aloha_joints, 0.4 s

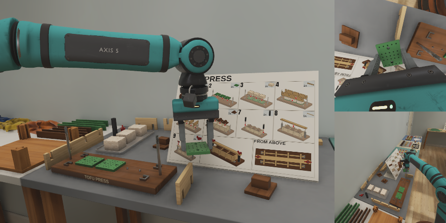R joints 37 12 86 0 82 -77, 634 -435 956, -1 0 -100, -64 77 0, 57. Base. Camera 126 -773 1185, 75 63 -22, 63 -77 -7
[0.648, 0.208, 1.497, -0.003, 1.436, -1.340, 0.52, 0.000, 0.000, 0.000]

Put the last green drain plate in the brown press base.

[0.509, 0.127, 1.619, 0.004, 1.394, -1.725, 0.43, 0.000, 0.000, 0.000]
